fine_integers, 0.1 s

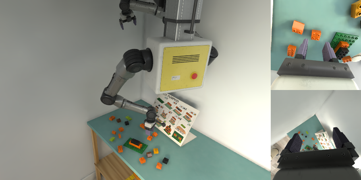R 548 118 806, 45 -27 -85, -2 -95 30, 94. L 140 63 73, 0 1 -100, -66 75 1, 46. Base. Camera -818 513 947, 85 -29 -44, -31 -95 2
54788,11779,80604,27623,756,6640,9400,14029,6305,7316,10994,-29424,-122,4592,0,0,0

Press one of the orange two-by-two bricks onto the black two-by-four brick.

54807,11812,80607,27630,756,6656,9400,14125,6287,6116,10986,-29430,-61,4592,-9,-14,0
